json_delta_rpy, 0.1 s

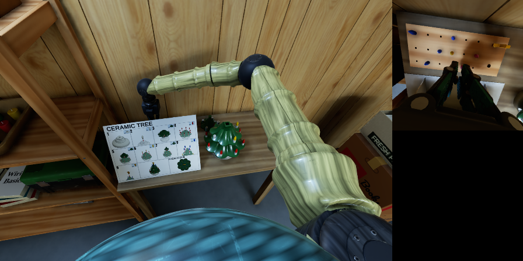R 841 -27 130, 1 0 -100, -33 -95 -1, 11. Base. Head -19 49. Camera 124 -25 848, 62 -21 -76, -32 -95 0

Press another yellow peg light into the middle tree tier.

{"arm": {"position": {"x": -4.0, "y": -21.4, "z": 8.9}, "rotation": {"roll": 0.1, "pitch": 0.0, "yaw": -2.8}, "grip": 0.00}}
